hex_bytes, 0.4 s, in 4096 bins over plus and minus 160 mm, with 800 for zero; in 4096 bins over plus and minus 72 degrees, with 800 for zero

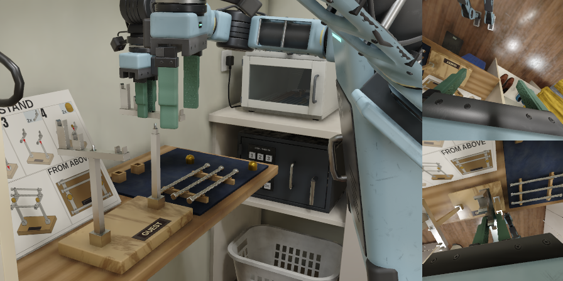R -131 211 949, 1 100 -1, 46 0 89, 17. L -37 128 597, 0 100 0, -17 0 -98, 110. Base. Camera 462, 0 28 96, 100 -2 0

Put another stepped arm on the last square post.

8348AD83C7EF8167F9FFF800800800800800800000800800800
